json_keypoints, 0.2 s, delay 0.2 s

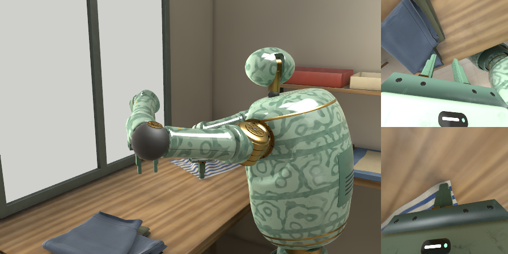R 545 -229 14, 1 0 -100, 63 78 0, 0. L 424 308 237, -1 0 -100, -66 -75 1, 40. Base. Camera -349 1257 685, 52 -82 -25, -84 -54 -1
{"right": {"points": [544.5, -228.6, 133.6, 539.2, -236.8, 13.5, 551.7, -221.2, 13.6]}, "left": {"points": [425.3, 308.2, 357.4, 404.4, 285.9, 237.6, 443.9, 330.5, 237.2]}, "base": [0.0, 0.0, 0.000]}

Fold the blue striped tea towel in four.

{"right": {"points": [537.5, -173.5, 130.0, 531.3, -180.4, 10.0, 544.4, -165.3, 10.1]}, "left": {"points": [425.9, 308.2, 357.2, 404.9, 285.9, 237.4, 444.4, 330.4, 237.0]}, "base": [0.0, -0.2, 0.000]}
